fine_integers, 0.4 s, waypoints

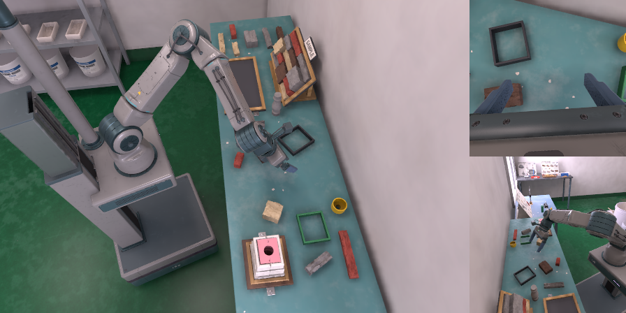R 532 -276 127, 55 3 -83, 7 -100 0, 110. Base. Camera 192 -749 1019, 18 51 -84, 92 -39 -4
53244,-27635,12726,-29903,-1025,-9036,10986,0,0,0

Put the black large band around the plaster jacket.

60794,-18078,9259,-28545,-2864,-10934,10986,-20,0,2
